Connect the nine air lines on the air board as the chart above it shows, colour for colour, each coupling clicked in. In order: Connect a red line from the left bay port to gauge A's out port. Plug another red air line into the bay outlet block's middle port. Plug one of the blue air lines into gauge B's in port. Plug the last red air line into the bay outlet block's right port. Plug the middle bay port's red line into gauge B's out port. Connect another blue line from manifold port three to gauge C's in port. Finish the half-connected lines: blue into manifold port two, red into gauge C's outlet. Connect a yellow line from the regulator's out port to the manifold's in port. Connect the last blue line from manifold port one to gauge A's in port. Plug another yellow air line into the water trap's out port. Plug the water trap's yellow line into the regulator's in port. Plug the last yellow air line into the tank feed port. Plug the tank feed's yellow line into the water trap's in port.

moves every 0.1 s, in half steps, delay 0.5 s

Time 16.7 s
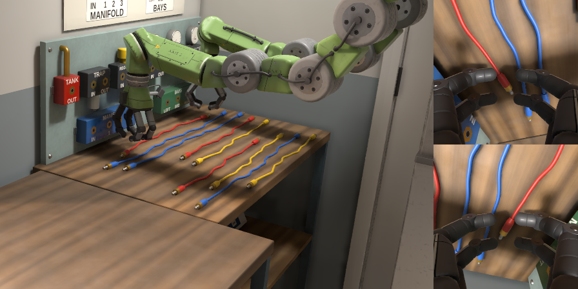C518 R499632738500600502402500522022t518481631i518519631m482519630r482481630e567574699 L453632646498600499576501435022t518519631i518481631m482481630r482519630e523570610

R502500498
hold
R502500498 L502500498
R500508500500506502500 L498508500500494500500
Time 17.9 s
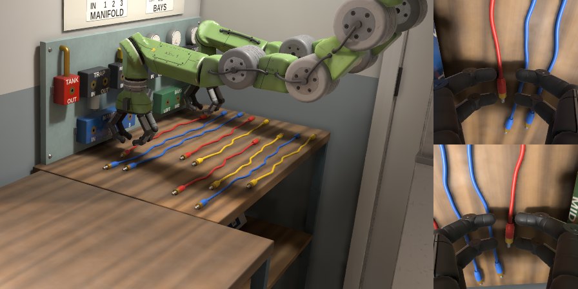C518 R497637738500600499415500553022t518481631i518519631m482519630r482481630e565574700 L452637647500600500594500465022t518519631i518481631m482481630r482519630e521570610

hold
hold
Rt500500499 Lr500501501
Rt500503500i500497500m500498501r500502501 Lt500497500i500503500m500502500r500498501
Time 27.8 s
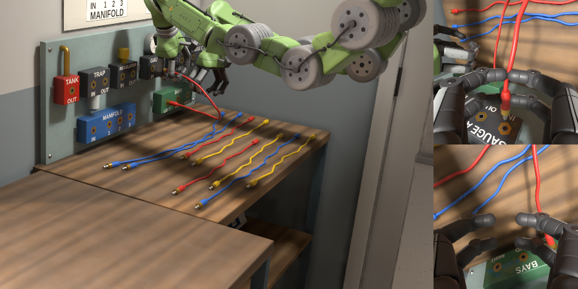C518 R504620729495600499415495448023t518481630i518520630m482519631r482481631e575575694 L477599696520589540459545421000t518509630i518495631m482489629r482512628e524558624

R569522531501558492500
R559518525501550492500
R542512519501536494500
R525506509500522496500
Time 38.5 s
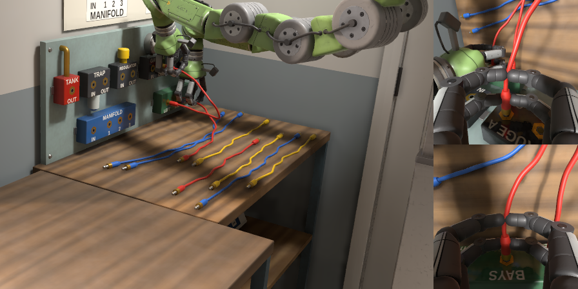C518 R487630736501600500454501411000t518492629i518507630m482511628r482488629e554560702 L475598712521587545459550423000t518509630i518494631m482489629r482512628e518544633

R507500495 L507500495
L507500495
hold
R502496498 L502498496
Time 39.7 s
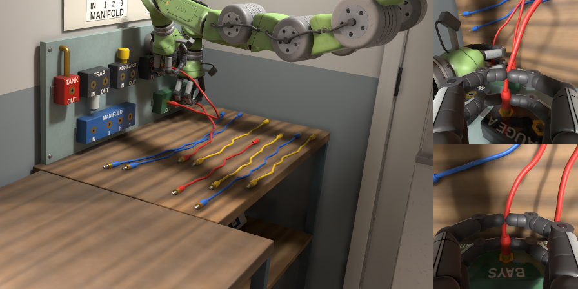C518 R486630736500600500454500411000t518492629i518507630m482511628r482488629e555561702 L474598712521587545459550424000t518509629i518494631m482489629r482512629e519548633

Rt500490501i500510501m500507502r500495501 Lt500509501i500488499m500493501r500505501
Rt500489501i500513501m500508502r500493501 Lt501511502i500486500m500492502r500507502
Rt500490502i500513501m500508502r500493501 Lt501510502i500487501m500492502r500507502
R504498497t500497501i500506501m500504501 Lt500504501i500494501m500496501
R504492497i500501500m500501500r500499500 L505494493t499500500i500499500r500501500
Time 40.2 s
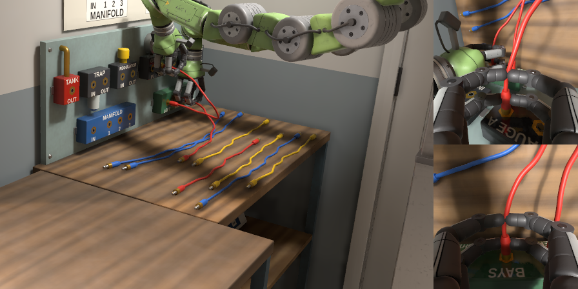C518 R486630736500600500454500411000t518491629i518507630m482511629r482487630e555561702 L474598712521587545459550424000t518509629i518494631m482489629r482512629e519548633

R507486495r500501500 L505488489t500499500
R515478490 L506478481i500501500
R524472487i500499500 L511474473
R521460491500502500500e508504497 L519466460500500502500e513530479
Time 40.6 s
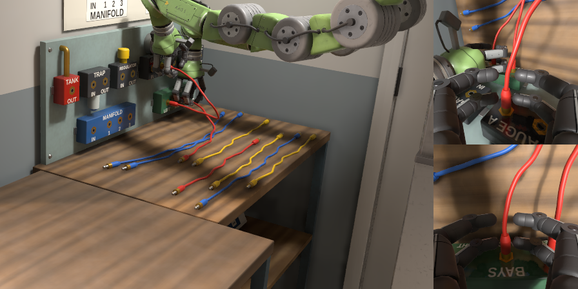C518 R486630737500600500454500411024t518480631i518520631m482519631r482481631e555561702 L473599713521587546459550424024t519520631i518480631m482481631r482519631e519548633

R519452494500506500500 L529462443498498504500
R521450497500512500500 L536470424493498507500
R528456499498520498500 L540482408491498511500
R531468508498532498500 L539498394488496513500
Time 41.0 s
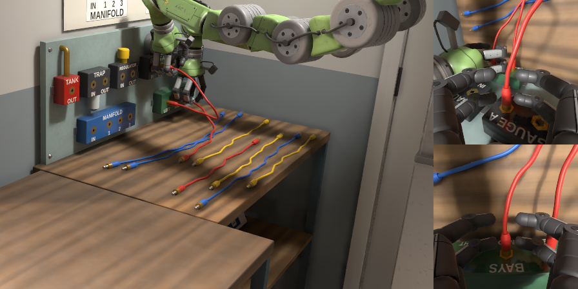C518 R487627736500600500454500411023t518481631i518520631m482519631r482481631e558563700 L474595711520587546459550424023t519519631i518480631m482481631r482520631e520550631

R534482514500544500500 L539514384484496514500
R534494520500550500500 L537526382484496516500
R535502525500554500500 L537532384484496516500
R535508525500558500500 L537536384484498516500
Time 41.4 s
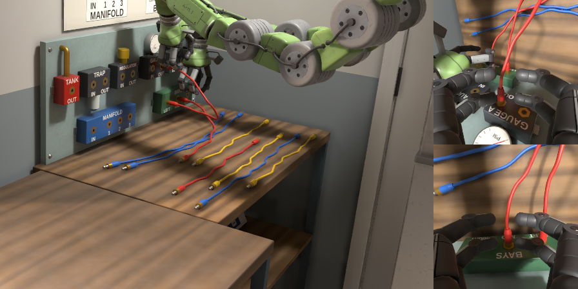C518 R491618735500600501448500415023t518481631i518519631m482519631r482481631e561562700 L479589697515589544458546422023t519519631i518481631m482481631r482520631e528560621

R535512525500558500500 L537536384484498516500
R535514525500558500500 L537536384484498516500
R535518525500558500500 L537536384484498516500
R533526524500554500500 L534536385484498514500
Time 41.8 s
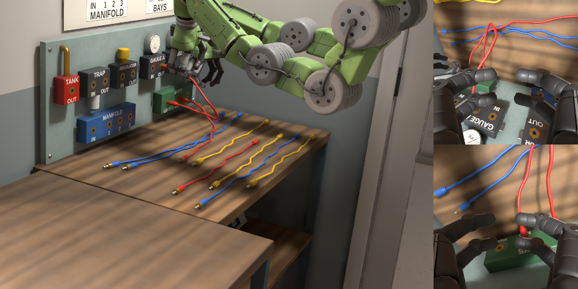C518 R497615738500600500426500433023t518481631i518519631m482519631r482481631e565561700 L486591676503593537457535417023t519519631i518481631m482480631r482520631e539569610

R532536522502552500500 L534536387484498514500
R526542517502544500500 L533532399484498514500
R522544517500534500500 L529528413486498512500
R515538510500522500500e507526505 L520520438491498507500e528516483
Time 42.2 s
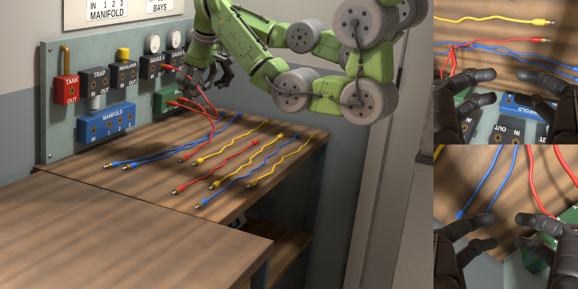C518 R505617744500600500404500471023t518481631i518519631m482519631r482481631e570562702 L493599650489595528455520413023t519519631i518481631m482480631r482520631e555580596

R509526505502514500500 L511514463494500503500e528504485
R506514503 L506508483e517496492
L503502492498500502500e506498499
Le500502502
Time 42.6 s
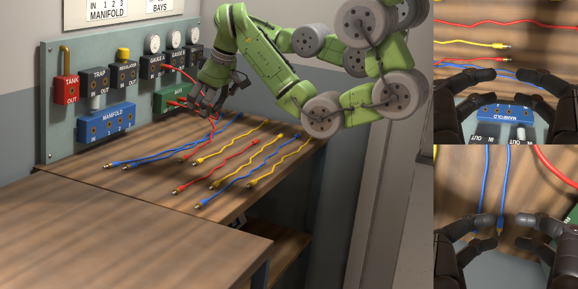C518 R511625749500600501400500509023t518481631i518519631m482519631r482481631e574566703 L499606626476595519455506411023t519519631i518481631m482480631r482520631e570589584

hold
hold
hold
R500498498 L502500500
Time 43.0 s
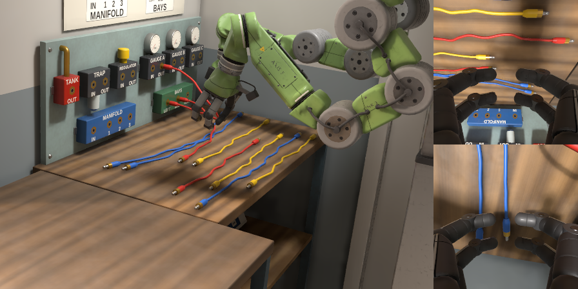C518 R513631751500600501402500521023t518481631i518519631m482519631r482481631e575569704 L501609617473595515455501411023t519519631i518481631m482480631r482520631e577591580

L500502500
hold
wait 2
R502508498
R502520498500502502500
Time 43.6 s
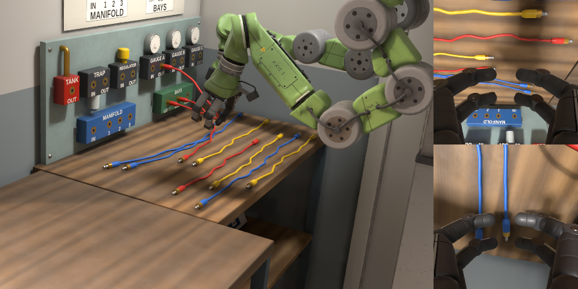C518 R513631751500600501402500521023t518481631i518519631m482519631r482481631e575569704 L501609617472595514455500411023t519519631i518481631m482480631r482520631e577592580

R502536500498502502500
R502544500
R502542500
R502536498
R500526498
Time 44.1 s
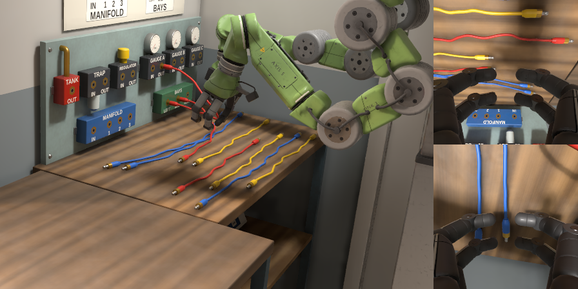C518 R513633751500600501402500521023t518481631i518519631m482519631r482481631e575571704 L501609617472595514455500411023t519519631i518481631m482480631r482520631e577592580

R500516498
hold
hold
hold
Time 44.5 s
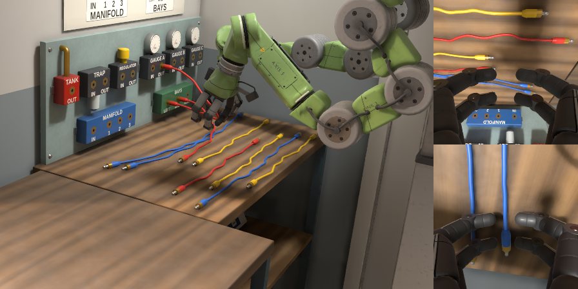C518 R513643751500600500402500521023t518481631i518519631m482519631r482481631e575574705 L501609617472595514455500411023t519519631i518481631m482480631r482520631e577592580

Rt500503500i500497500m500497500r500503500
Rt500505500i500495500m500495500r500505500
Ri500495500
Rt500503500i500495500m500495500r500505500
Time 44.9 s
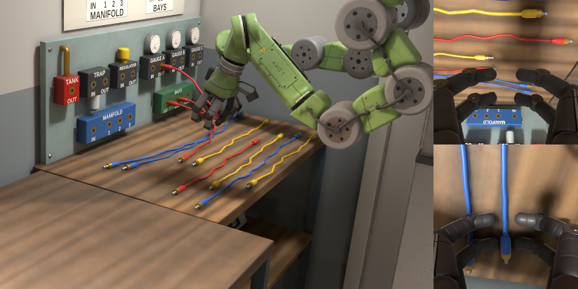C518 R513644751499600500402500521022t518481631i518519631m482519631r482481630e575575705 L501609617472595514455500411023t519519631i518481631m482480631r482520631e577592580

Rt500503500i500495500m500495500r500505500
Ri500495500m500500501r500499500
Rt500503500i500495500m500501500r500499500
Rt500504500i500495500
Rt500504500i500495500
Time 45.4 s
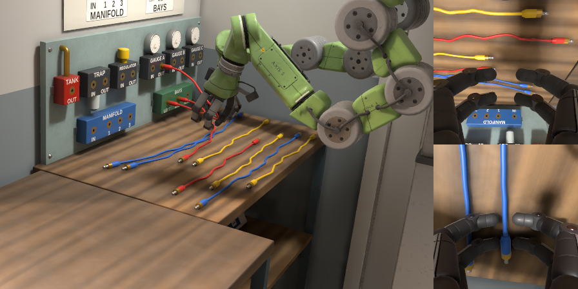C518 R513644751499600500402499521013t518485630i518515630m482515630r482485630e575575705 L501609617472595514455500411023t519519631i518481631m482480631r482520631e577592580

Rt500504500i500495500
Rt500502500i500499500
Rt500507495i500488492m500488494r500512494
Rt500515489i500477482m500477485r500523485
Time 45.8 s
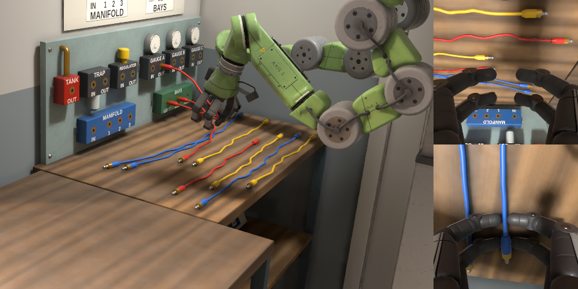C518 R513644751499600500402499521004t518489630i518509631m482514630r482486630e575575705 L501609617472595514455500411023t519519631i518481631m482480631r482520631e577592580

Rt500520484i500471474m500471478r500529478
R502502498i500471476
Rm500474481
Rt500518486
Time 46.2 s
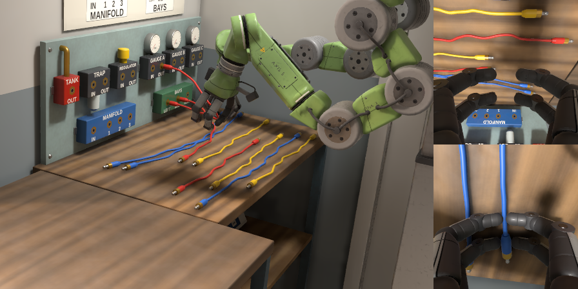C518 R513644751499600500402499521003t518490631i518509631m482515631r482486630e575575705 L501609617472595514455500411023t519519631i518481631m482480631r482520631e577592580

hold
Rm500474481
R502500498
R502492498
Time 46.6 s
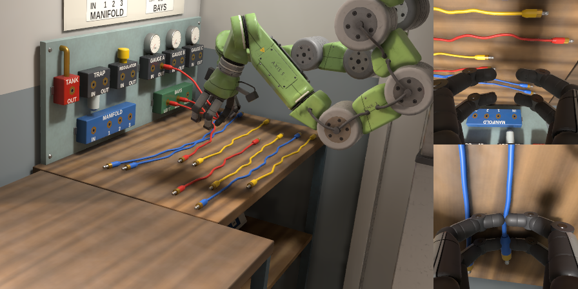C518 R513645751499600500402499521000t519492629i518507629m482511628r482488629e575575705 L501609617472595514455500411023t519519631i518481631m482480631r482520631e577592580

R502480498
R500460498500498500500
R501442494500496500500
R498422488500488500500
R492406481500478500500
R483400472500466500500
R478406463498454498500
